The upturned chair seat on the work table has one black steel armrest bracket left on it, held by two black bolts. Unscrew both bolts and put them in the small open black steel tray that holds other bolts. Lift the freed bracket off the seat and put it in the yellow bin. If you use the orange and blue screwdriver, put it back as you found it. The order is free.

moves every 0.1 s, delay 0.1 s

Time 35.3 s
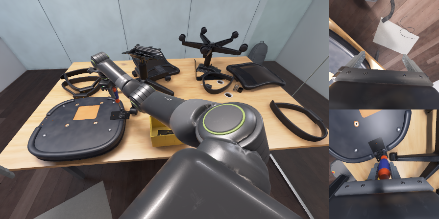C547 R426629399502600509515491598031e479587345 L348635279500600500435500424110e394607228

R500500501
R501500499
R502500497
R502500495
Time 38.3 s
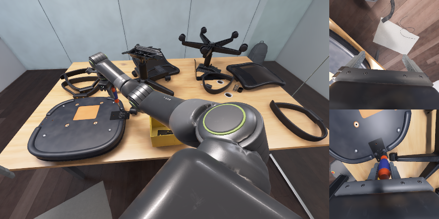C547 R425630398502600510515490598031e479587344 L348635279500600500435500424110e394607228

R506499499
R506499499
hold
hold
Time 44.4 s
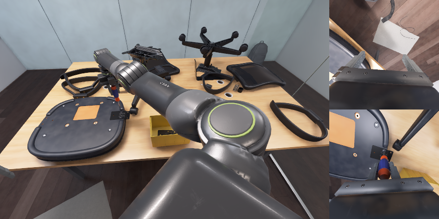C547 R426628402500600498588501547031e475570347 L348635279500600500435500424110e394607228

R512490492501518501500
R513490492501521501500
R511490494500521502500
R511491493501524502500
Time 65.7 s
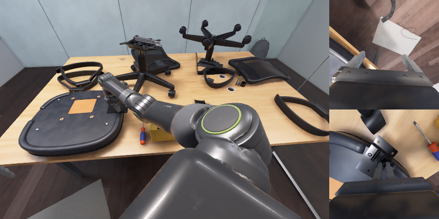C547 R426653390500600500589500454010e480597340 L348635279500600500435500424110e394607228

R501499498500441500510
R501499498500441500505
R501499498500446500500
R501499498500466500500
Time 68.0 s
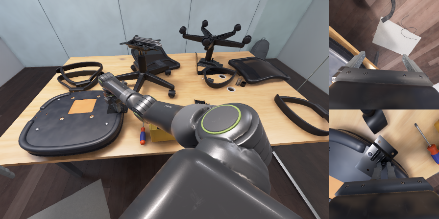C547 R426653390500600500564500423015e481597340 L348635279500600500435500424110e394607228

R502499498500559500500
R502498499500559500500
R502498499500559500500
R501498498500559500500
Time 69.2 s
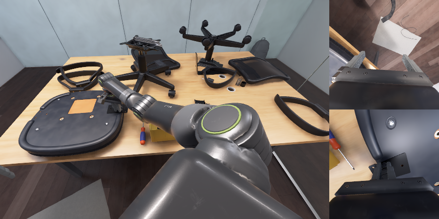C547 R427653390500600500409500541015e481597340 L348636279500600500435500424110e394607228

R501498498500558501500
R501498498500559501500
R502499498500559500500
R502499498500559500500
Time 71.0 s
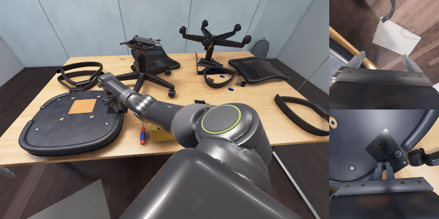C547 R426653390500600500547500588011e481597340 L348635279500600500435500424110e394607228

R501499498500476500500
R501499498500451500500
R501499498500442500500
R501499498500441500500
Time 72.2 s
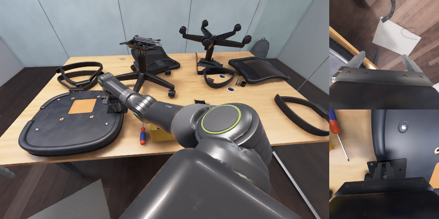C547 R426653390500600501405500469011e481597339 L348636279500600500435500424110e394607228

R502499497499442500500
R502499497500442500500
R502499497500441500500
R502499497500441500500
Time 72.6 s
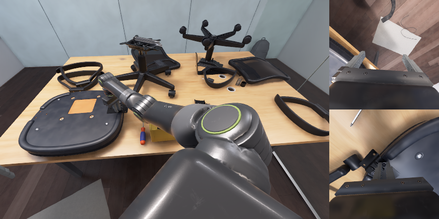C547 R426653390500600500464500407011e481597339 L348636279500600500435500424110e394607228

R502499497500441499500
R502499498500441499500
R502499498500441500500
R502499498500441500500
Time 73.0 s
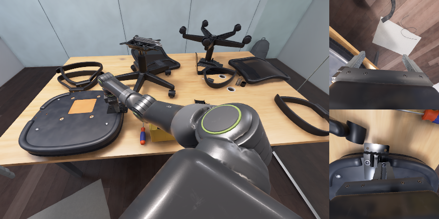C547 R426653390500600500551500414011e481597340 L348636279500600500435500424110e394607228

R502499498500442500500
R502499498500442500500
R502499498500441500500
R502499498500441500510
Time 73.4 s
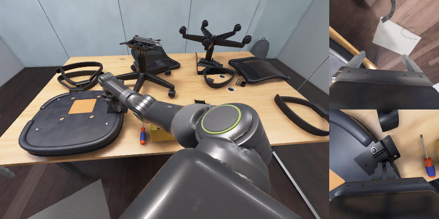C547 R426653390500600500599500486011e481597340 L348635279500600500435500424110e394607228

R502499498500441500505
R502499498500445500500
R502499498500466500500
hold
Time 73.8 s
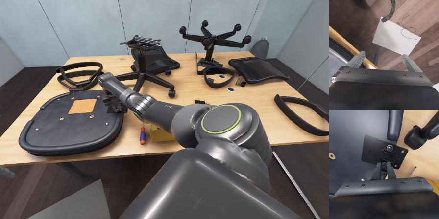C547 R427653390500600500583500556016e481597340 L348635279500600500435500424110e394607228

R501499499500498500500
hold
hold
hold
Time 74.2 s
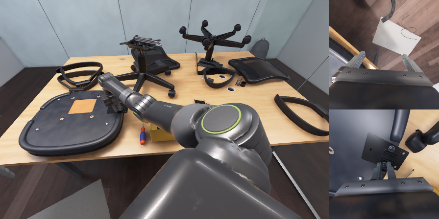C547 R426653390500600500582500558016e481597340 L348635279500600500435500424110e394607228

R501499498500525500500
R501498498501550500500
R501498498501558500500
R502498499500559501500
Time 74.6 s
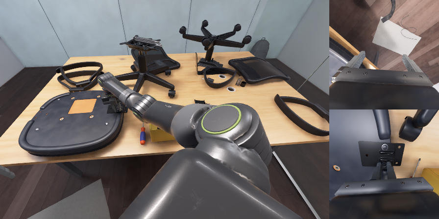C547 R426653389500600500600500502016e481597339 L348636279500600500435500424110e394607228

R502498499500559501500
R502499498500559500500
R501499498500559500500
R501499498500559500500
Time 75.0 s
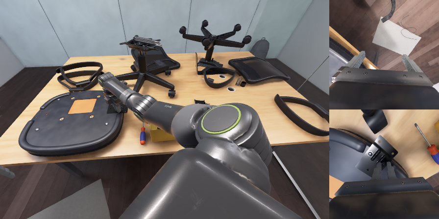C547 R426653390500600500564500423016e481597340 L348635279500600500435500424110e394607228

R501498498500559500500
R502499498500559500500
R502499498500559500500
R501499498500559500500
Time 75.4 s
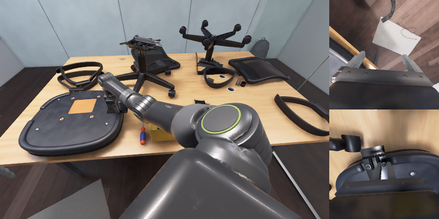C547 R427653390500600500480500402016e481598339 L348635279500600500435500424110e394607228

R501498498500558500500
R501498499500558500500
R502498499500559501500
R502498498500559501500
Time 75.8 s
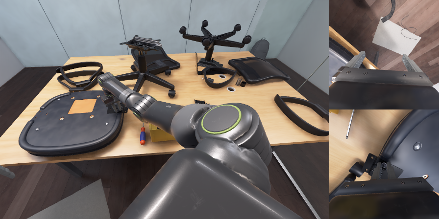C547 R426653390500600500411500454016e481597340 L348636279500600500435500424110e394607228

R502499498500559500500
R501499498500559500500
R501499498500559500500
R501499498500558500500
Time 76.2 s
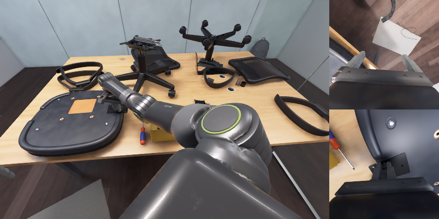C547 R426653390500600500409500541016e481597340 L348636279500600500435500424110e394607228

R501498499500558500500
R501498499500559501500
R502498498501559501500
R502499498500559500500
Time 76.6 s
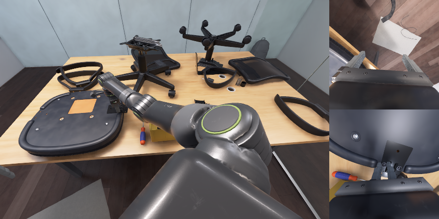C547 R426653390500600500475500597016e481598340 L348636279500600500435500424110e394607228

R501500498500559500500
R501500498500555500484
R502500498500534500500
hold
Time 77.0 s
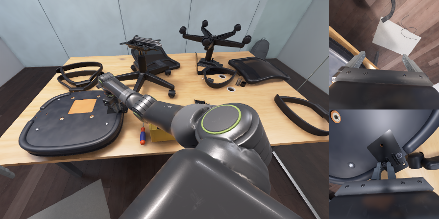C547 R426653390500600500547500588016e481597340 L348636279500600500435500424110e394607228

hold
R501499498500500500500
hold
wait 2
R501499498500475500500
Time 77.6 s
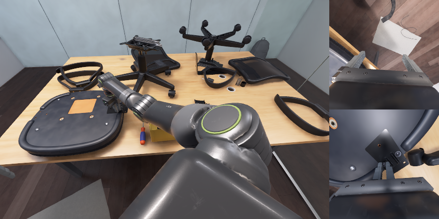C547 R426653390500600500548500588010e481597340 L348635279500600500435500424110e394607228

R502499498500450500500
R502499498500442500500
R502499498500442500500
R501499498500441500500
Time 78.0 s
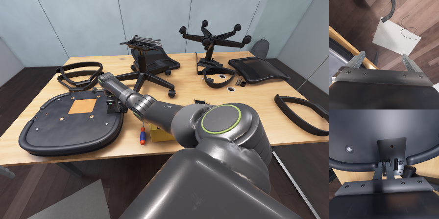C547 R426653390500600500469500595010e481597339 L348636279500600500435500424110e394607228

R501499498500441500500
R501499497500441500500
R502499497500441500500
R502499497500441500500
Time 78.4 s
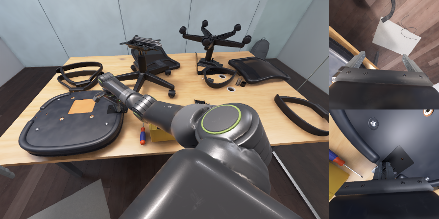C547 R426653390500600500403500524010e481597339 L348636279500600500435500424110e394607228

R502499497500441500500
R502499497500442500500
R502499497500442500500
R502499497500441499500
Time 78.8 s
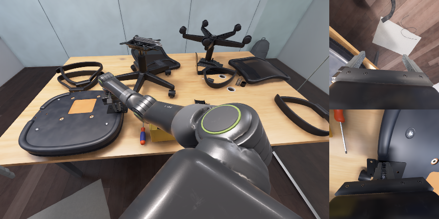C547 R426653390500600500414500449010e481598339 L348635279500600500435500424110e394607228

R502499498500441499500
R502499498499441500500
R502499498500441500500
R502499498500441500500
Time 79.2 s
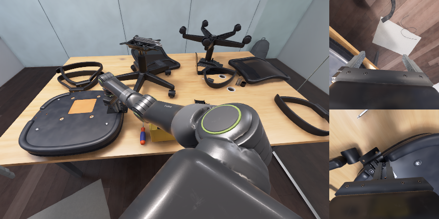C547 R426653390500600500486500401010e481597340 L348636279500600500435500424110e394607228

R502499498500441500500
R502499498500441500500
R502499498501441500500
R502499498501442500500
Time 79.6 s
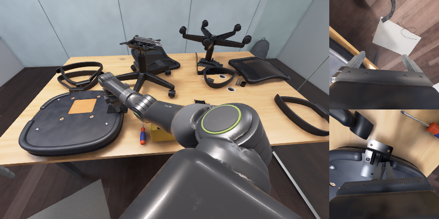C547 R426653390500600500569500428010e481597340 L348636279500600500435500424110e394607228

R502499498500442500500
R502499498500441500500
R502499498500441500510
R502499498500441500505
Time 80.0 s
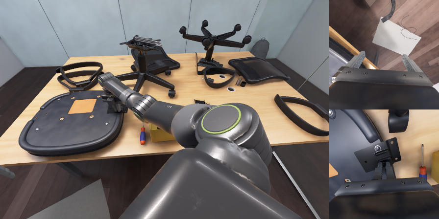C547 R426653390500600500600500508010e481597340 L348635279500600500435500424110e394607228

R502499498500445500500
R502499498500466500500
hold
hold
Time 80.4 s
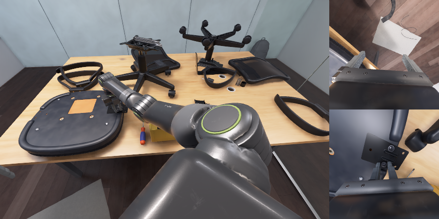C547 R427653390500600499582500557016e481597340 L348635279500600500435500424110e394607228

hold
R501498499501500500500
hold
hold
hold
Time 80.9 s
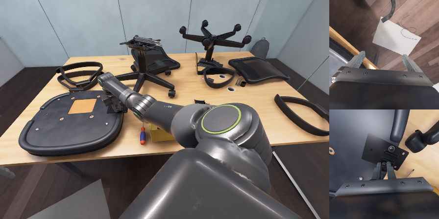C547 R426653390500600500582500557015e481597340 L348635279500600500435500424110e394607228

R502498498500525500500
R502498498500550500500
R501498499500558501500
R501498498500559501500
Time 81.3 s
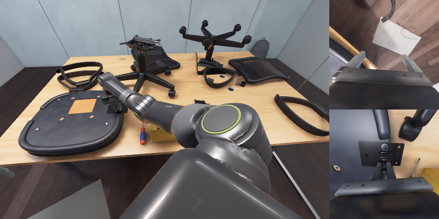C547 R426653390500600500600500502015e481597340 L348636279500600500435500424110e394607228

R502499498500559500500
R501499498500559500500
R501498498500558500500
R501498498500558500500
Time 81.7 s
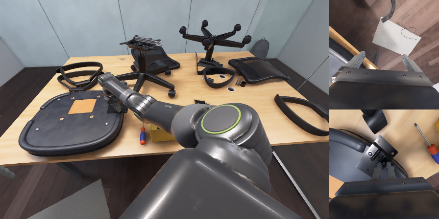C547 R426653390500600500564500423015e481597340 L348635279500600500435500424110e394607228

R501499499500559500500
R501499499500559500500
R502499498500559500500
R502498498500559500500
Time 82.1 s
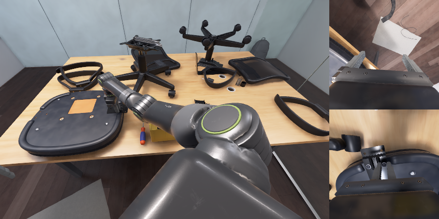C547 R426653390500600500480500402015e481597340 L348636279500600500435500424110e394607228

R502498498500559500500
R501499498500559500500
R501499498500559500500
R501498498500558501500
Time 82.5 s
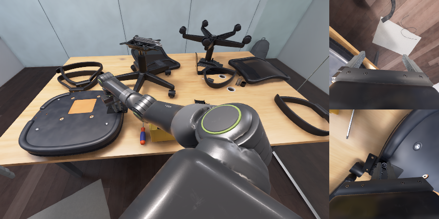C547 R426653390501600500411500455015e481597340 L348635279500600500435500424110e394607228

R502498499500558501500
R502499499500559500500
R501499498500559500500
R501499498500559500500
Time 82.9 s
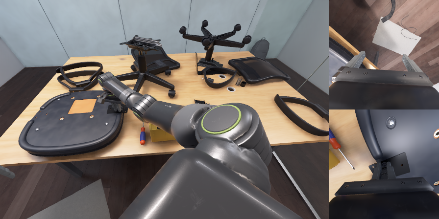C547 R426653390500600500409500541015e481597340 L348635279500600500435500424110e394607228

R502499498500559500500
R501498498500558500500
R501498498500558500500
R501498498501559500500
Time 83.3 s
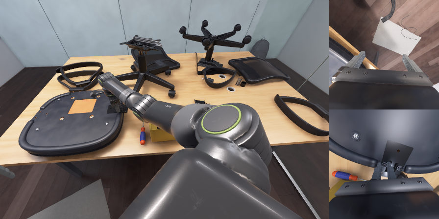C547 R426653390500600499475501597015e481597340 L348635279500600500435500424110e394607228

R502499498501559500500
R502500498500555501485
R502500499500534501500
R501500499500512500500
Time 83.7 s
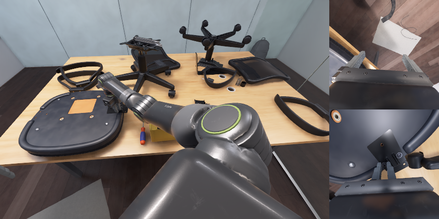C547 R426653390500600500546500589015e481598340 L348635279500600500435500424110e394607228

hold
hold
hold
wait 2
R501499498500475500500
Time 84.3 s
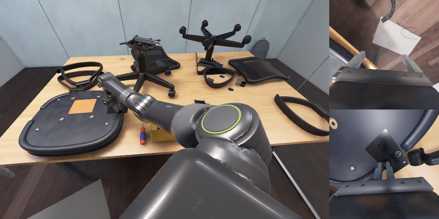C547 R426653390500600500548500588011e481597340 L348636279500600500435500424110e394607228

R501499498500450500500
R501499498500441500500
R501499498500441500500
R501499498500441500500
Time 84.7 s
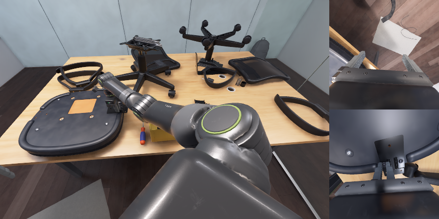C547 R426653390500600500480500598011e481597340 L348635279500600500435500424110e394607228

R501499498500441500500
R501499498500441500500
R502499497500441500500
R502499497500442500500
